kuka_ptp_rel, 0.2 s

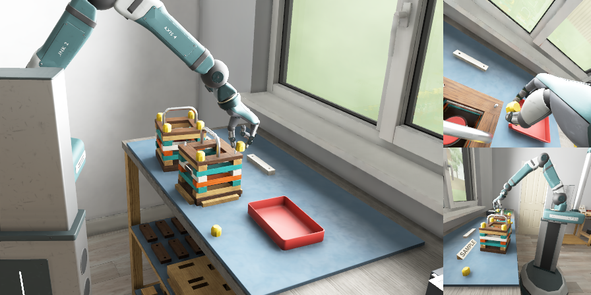R joints 78 26 107 17 5, 190 -544 199, 3 12 -99, 13 -98 -12, 12, tips 15 27 124, 16 64 125, 6 44 63. Torso joints 663. Base. Camera -1079 -396 714, 92 -7 -38, -6 -100 3

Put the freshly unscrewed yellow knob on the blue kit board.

PTP_REL {A1 3.98, A2 2.23, A3 0.15, A4 -2.37, A5 -0.13}
GRIP(0.0)
